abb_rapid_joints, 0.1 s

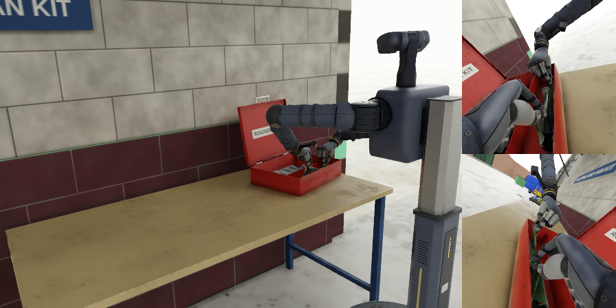R joints 54 35 -63 65 123 -66 -78, 558 -119 107, -11 38 -92, 8 92 38, 0, tips 15 41 125, 22 55 126, 7 45 63, -10 43 56, -22 42 51. L joints 91 32 -125 92 2 8 97, 536 11 130, -4 -37 -93, -52 80 -30, 0, tips 15 -39 125, 16 -52 126, 7 -45 63, -11 -43 56, -22 -42 51. Torso joints 782. Base. Camera -775 1375 697, 80 -54 -25, -56 -82 -4
T_ROB_R: MoveAbsJ [53.5,35.3,-63.4,64.7,122.9,-66.3,-78.3], vmax, fine, tool0;
T_ROB_R: g_MoveTo 0.0;
T_ROB_R: Set_thumb [14.7,41.2,124.7];
T_ROB_R: Set_index [22.2,55.2,126.3];
T_ROB_R: Set_middle [6.5,44.8,63.0];
T_ROB_R: Set_ring [-10.1,42.6,55.7];
T_ROB_R: Set_little [-21.9,41.9,50.9];
T_ROB_L: MoveAbsJ [90.7,31.8,-125.3,92.1,2.4,8.3,97.1], vmax, fine, tool0;
T_ROB_L: g_MoveTo 0.0;
T_ROB_L: Set_thumb [15.1,-39.1,125.4];
T_ROB_L: Set_index [16.4,-52.3,125.9];
T_ROB_L: Set_middle [6.7,-45.1,62.7];
T_ROB_L: Set_ring [-10.5,-42.6,55.8];
T_ROB_L: Set_little [-22.0,-41.6,50.8];
Set_torso [782.3];
Set_base [0.0,0.0,0.0];

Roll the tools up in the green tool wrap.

T_ROB_R: MoveAbsJ [53.5,35.4,-63.4,64.8,122.9,-66.2,-78.2], vmax, fine, tool0;
T_ROB_R: g_MoveTo 0.5;
T_ROB_R: Set_thumb [16.6,60.1,117.3];
T_ROB_R: Set_index [19.6,36.3,118.5];
T_ROB_R: Set_middle [6.5,44.9,63.0];
T_ROB_R: Set_ring [-10.1,42.7,55.4];
T_ROB_R: Set_little [-21.5,41.7,51.2];
T_ROB_L: MoveAbsJ [90.3,31.5,-125.1,91.3,2.4,8.6,96.9], vmax, fine, tool0;
T_ROB_L: g_MoveTo 0.5;
T_ROB_L: Set_thumb [16.9,-60.2,117.5];
T_ROB_L: Set_index [20.2,-32.4,118.3];
T_ROB_L: Set_middle [6.7,-44.8,63.2];
T_ROB_L: Set_ring [-10.8,-42.8,55.5];
T_ROB_L: Set_little [-21.5,-41.4,50.9];
